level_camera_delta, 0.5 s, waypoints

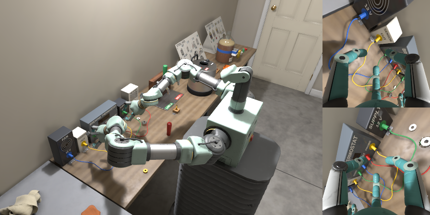R -155 955 1215, -56 74 37, 62 67 -41, 50, tips 0 -33 147, 29 17 146, -28 17 147. L -300 955 988, -55 74 39, -61 -67 43, 50, tips 0 33 147, 28 -17 146, -28 -17 146. Base. Camera 1105, 3 59 80, 100 -5 0

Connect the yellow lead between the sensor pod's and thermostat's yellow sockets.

R521471487500500499499t500500500i500500500m500500500 L522471487500500500499t500501500i501499500m500500500 B500500500
